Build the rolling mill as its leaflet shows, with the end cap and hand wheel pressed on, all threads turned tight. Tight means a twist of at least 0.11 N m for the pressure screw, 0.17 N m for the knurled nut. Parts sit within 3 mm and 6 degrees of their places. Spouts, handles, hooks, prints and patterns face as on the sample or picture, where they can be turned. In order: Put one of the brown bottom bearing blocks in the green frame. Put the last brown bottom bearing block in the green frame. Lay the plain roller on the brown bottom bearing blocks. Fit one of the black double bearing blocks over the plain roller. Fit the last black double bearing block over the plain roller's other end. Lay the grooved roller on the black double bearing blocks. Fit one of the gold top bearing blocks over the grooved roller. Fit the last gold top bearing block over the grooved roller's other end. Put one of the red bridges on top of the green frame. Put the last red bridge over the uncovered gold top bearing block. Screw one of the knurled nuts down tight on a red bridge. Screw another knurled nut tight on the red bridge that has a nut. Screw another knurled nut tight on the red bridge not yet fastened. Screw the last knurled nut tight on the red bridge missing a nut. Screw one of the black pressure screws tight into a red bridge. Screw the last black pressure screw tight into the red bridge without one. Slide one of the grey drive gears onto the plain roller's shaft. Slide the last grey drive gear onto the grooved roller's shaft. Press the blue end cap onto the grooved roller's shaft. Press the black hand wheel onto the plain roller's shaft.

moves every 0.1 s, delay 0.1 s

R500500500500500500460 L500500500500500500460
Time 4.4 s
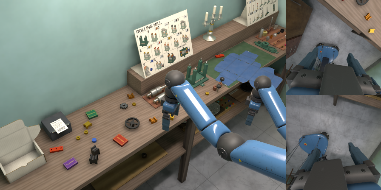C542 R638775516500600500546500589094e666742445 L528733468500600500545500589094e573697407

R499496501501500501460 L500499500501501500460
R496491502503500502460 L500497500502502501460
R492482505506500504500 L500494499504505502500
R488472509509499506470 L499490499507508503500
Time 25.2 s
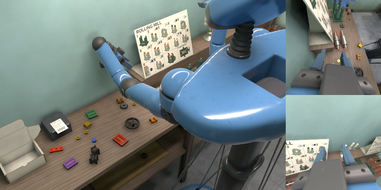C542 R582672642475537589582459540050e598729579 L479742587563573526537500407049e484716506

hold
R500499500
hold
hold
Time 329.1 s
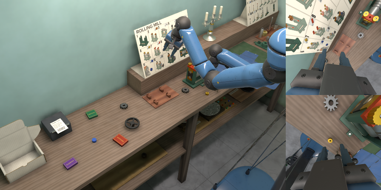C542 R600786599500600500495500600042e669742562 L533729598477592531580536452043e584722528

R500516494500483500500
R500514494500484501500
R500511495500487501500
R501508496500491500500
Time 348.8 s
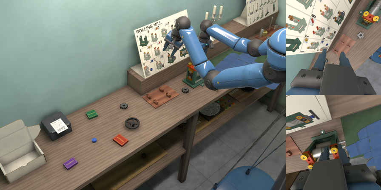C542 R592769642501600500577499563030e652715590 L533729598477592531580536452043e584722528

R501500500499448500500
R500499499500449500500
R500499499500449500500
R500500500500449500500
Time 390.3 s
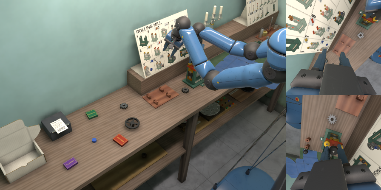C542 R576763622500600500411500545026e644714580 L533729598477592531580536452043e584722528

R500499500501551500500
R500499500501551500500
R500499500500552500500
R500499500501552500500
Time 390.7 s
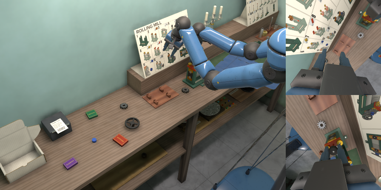C542 R576763621500600500470500595026e644714580 L533729598477592531580536452043e584722528

R500499500501551500500
R500499500500551500500
R500499500501551500500
R500499500501551500500
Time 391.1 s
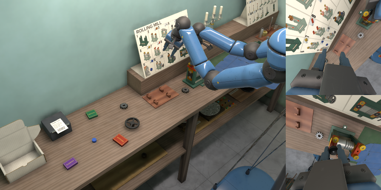C542 R576763621500600500547500589026e644714580 L533729598477592531580536452043e584722528

R500499500500552500500
R500499500501552500500
R500499500501551500500
R500499500500551500500
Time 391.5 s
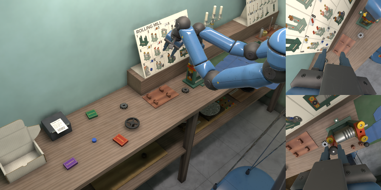C542 R576763621500600500596500529026e644714580 L533729598477592531580536452043e584722528

R500499500500551500500
R501499500500551500500
R501499500500551500500
R501499500500552500500
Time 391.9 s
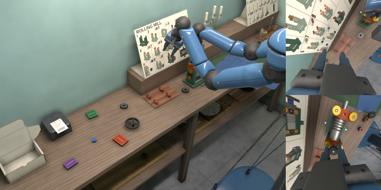C542 R576763621500600500588500453026e644714580 L533729598477592531580536452043e584722528

R501499500500552500500
R501499500500551500500
R501499500500551500500
R501499500500551500500
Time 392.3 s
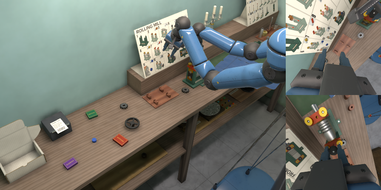C542 R576763621500600500529500404026e644714580 L533729598477592531580536452043e584722528

R501499500500548500500
R501499500500530500500
R501498500500510500500
hold
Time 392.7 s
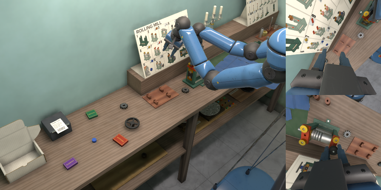C542 R576763621500600500465500406026e644714580 L533729598477592531580536452043e584722528

hold
R501498500500500500510
hold
hold
hold
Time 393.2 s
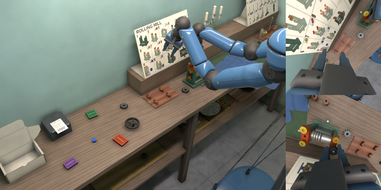C542 R576763621500600500464500407026e644714580 L533729598477592531580536452043e584722528

R500500499
hold
R500500499500488500500
R500500500500467500500
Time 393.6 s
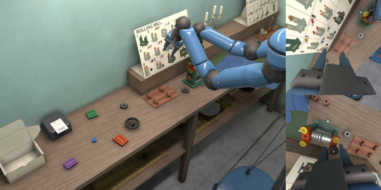C542 R576763622500600500464500407036e644714580 L534729598477592531580536452043e585722528

R500500500500453500500
R501499500500449500500
R501499499500449500500
R500500500500449500500
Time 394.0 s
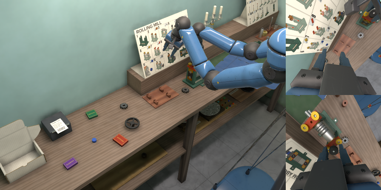C542 R576763622500600500526500403036e644714580 L533729598477592531580536452043e584722528

R500500500500449500500
R500499500500449500500
R500500499500448500500
R500500500500448500500
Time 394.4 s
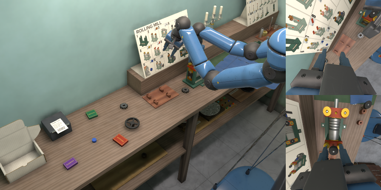C542 R576763622500600500586500450036e644714580 L533729598477592531580536452043e584722528

R501500500500449500500
R501499500500449500500
R500499499500449500500
R500499500500449500500
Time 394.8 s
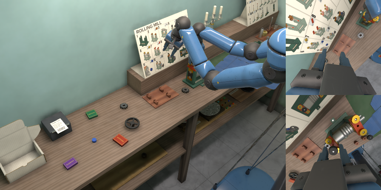C542 R576763622500600500596500526036e644714580 L533729598477592531580536452043e584722528

R500500500500449500500
R500500500500448499500
R500499500500448499500
R500499499500449500500
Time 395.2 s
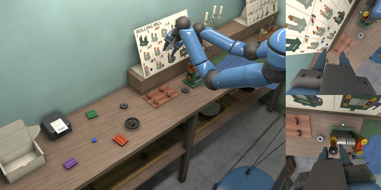C542 R576763622500600500549500587036e644714580 L533729598477592531580536452043e584722528

R501500499500449500500
R501500500500449500500
R500499500500449500500
R500500500500449500500
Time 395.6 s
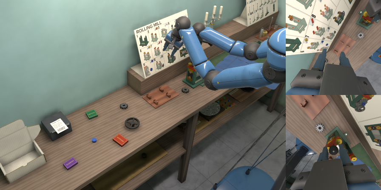C542 R576763621500600500473500596036e644714580 L533729598477592531580536452043e584722528

R500500500500448500500
R500500500500448500500
R500499500500449500500
R500499499500449500500
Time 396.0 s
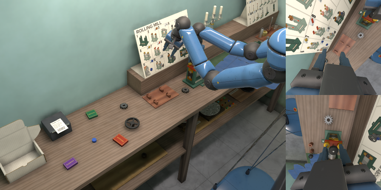C542 R576763622500600500412500548036e644714580 L533729598477592531580536452043e584722528

R500499499500449500500
R501500500500449500500
R501500500500449500500
R500500500500449500500
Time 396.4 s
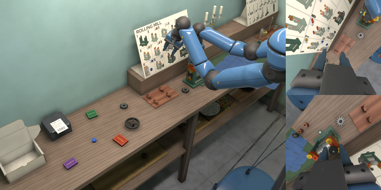C542 R576763621500600500404500472036e644714580 L533729598477592531580536452043e584722528

R500499500500460500500
R500499500500481500500
hold
hold
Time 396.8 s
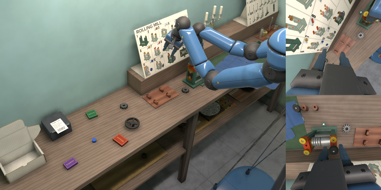C542 R576763622500600500433500425036e644714580 L533729598477592531580536452043e584722528

R500500500500500500463
hold
hold
hold
hold
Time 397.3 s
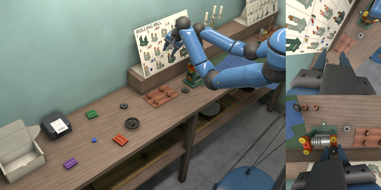C542 R576763622500600500434500425026e644714580 L533729598477592531580536452043e584722528

hold
R501499500500504500500
R501499499500522500500
R501499499500541500500
